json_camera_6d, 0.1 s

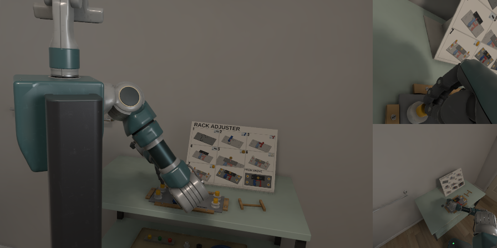R -98 245 1363, 0 95 31, 64 -23 73, 0, tips 15 40 125, 24 50 125, 6 52 125, -10 41 66, -21 39 59. Base. Camera 1478, 7 -97 -23
{"arm": {"position": [-0.098, 0.245, 1.363], "rotation": [-0.764, -0.199, 0.613, 0.645, -0.232, 0.728], "gripper": 0.000, "thumb": [0.015, 0.040, 0.125], "index": [0.024, 0.050, 0.125], "middle": [0.006, 0.052, 0.125], "ring": [-0.010, 0.041, 0.066], "little": [-0.021, 0.039, 0.059]}, "base": [0.000, 0.000, 0.000]}

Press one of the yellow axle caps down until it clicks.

{"arm": {"position": [-0.100, 0.260, 1.365], "rotation": [-0.764, -0.199, 0.614, 0.645, -0.231, 0.728], "gripper": 0.000, "thumb": [0.015, 0.043, 0.124], "index": [0.023, 0.049, 0.124], "middle": [0.006, 0.051, 0.124], "ring": [-0.010, 0.041, 0.063], "little": [-0.021, 0.040, 0.057]}, "base": [0.000, 0.000, 0.000]}
